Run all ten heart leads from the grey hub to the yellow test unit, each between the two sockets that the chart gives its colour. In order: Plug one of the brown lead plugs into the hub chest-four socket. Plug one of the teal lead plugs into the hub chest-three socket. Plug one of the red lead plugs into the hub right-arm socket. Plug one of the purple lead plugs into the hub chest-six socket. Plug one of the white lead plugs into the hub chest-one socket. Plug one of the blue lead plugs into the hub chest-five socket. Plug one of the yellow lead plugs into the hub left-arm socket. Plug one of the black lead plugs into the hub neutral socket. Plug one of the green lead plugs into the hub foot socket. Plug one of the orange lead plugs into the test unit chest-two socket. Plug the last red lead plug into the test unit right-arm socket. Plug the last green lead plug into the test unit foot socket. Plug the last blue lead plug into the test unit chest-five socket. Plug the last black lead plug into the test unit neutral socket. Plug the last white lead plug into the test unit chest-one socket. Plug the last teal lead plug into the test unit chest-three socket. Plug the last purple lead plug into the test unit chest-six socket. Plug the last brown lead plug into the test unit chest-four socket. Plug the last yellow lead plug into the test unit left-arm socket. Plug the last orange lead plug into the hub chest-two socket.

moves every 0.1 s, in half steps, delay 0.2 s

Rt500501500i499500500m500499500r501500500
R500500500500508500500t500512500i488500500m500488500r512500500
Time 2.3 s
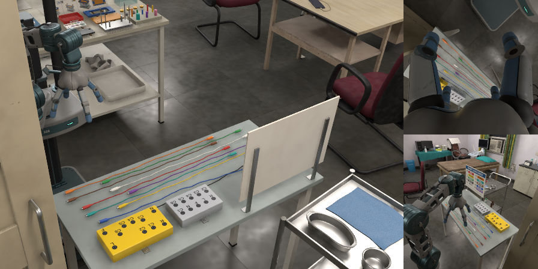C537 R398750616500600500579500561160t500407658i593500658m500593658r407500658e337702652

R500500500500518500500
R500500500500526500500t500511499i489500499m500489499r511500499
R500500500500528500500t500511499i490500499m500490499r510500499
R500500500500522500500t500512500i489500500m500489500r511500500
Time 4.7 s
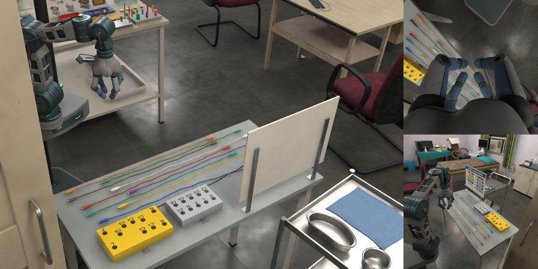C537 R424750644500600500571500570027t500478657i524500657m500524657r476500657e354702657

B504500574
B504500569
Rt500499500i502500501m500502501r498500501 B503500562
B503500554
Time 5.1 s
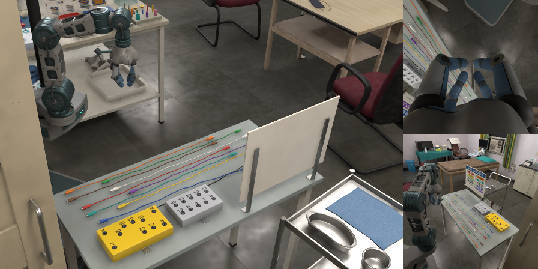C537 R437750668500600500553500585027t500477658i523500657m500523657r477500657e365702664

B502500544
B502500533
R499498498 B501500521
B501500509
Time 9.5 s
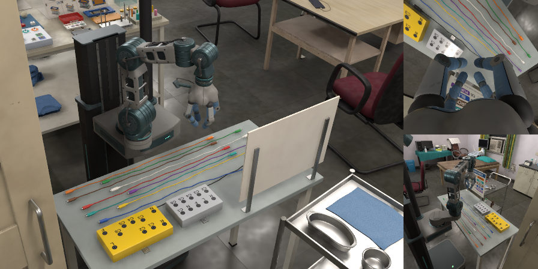C537 R511750600500600500587500549028t500476657i524500657m500524657r476500658e449702632

R503500503500498500500
hold
hold
R499500498
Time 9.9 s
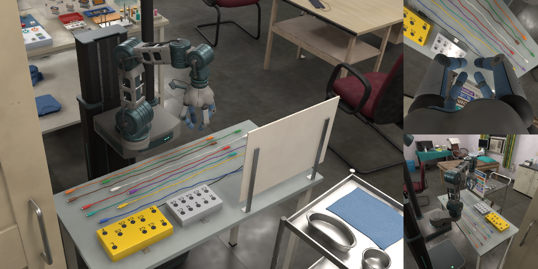C537 R508750598500600500589500546028t500476657i524500657m500524657r476500658e447702631

hold
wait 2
R500494500
R500480500e500482500
R500464500e500464500
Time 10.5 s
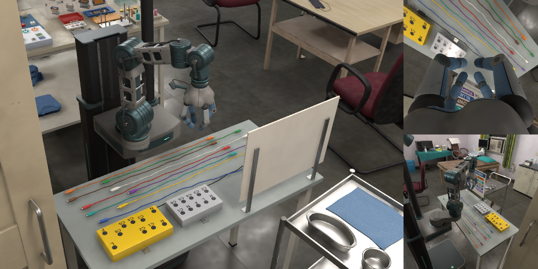C537 R508750597500600500588500547028t500476657i524500657m500524657r476500658e447702631

R500454500e500454500
R500454500e500456500
R500462500e500456500
R500476500e498470501
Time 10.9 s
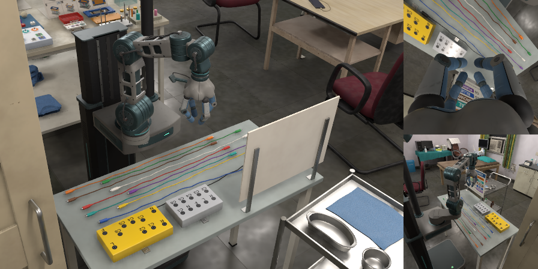C537 R508742597500600500588500547028t500476657i524500657m500524657r476500658e447697631

R500492500
hold
hold
hold
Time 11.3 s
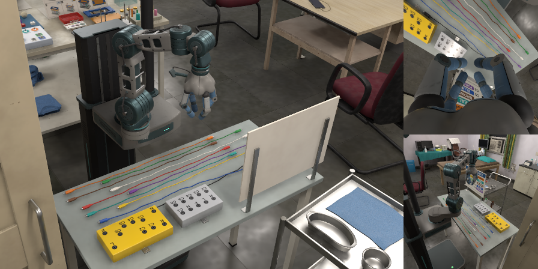C537 R508738597500600500588500547028t500476657i524500657m500524657r476500658e447690631

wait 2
R502502499
R503508497500504500500
R503514492501508502500
R506522487503510501500e514500503
R508530482503514501500e522500507
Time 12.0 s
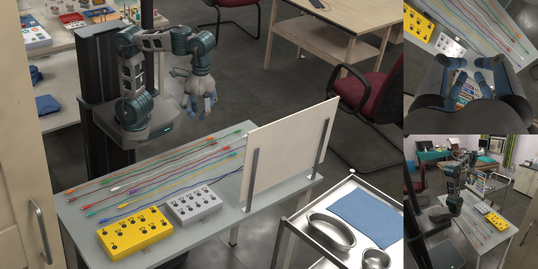C537 R509739597500600500589500546028t500476657i524500657m500524657r476500658e447691631

R507538480501518504500e524500506
R504546477500522504500e526500505
R501554474500524506500e528500506
R496562474500528506500e531500509
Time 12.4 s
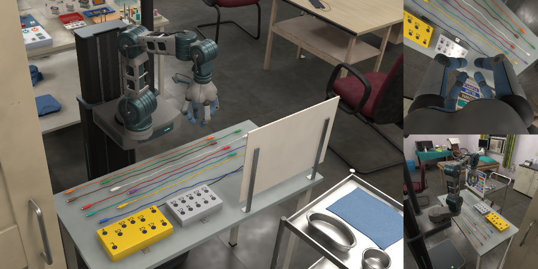C537 R510745594498600502593501537028t500476657i524500657m500524657r476500658e451691631

R489570472499530509500e534500510
R480572476497532510500e535500514
R469574480494534513500e538500515
R459574484493534516500e539500519
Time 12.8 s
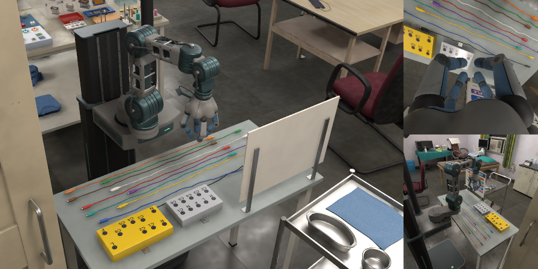C537 R509757588494600503598505518028t500476657i524500657m500524657r476500658e458690633

R460564479490530512500e544500520
R474550467482524509500e547500521
R483538457477518507500e548500520
R480532454474514506500e548502520
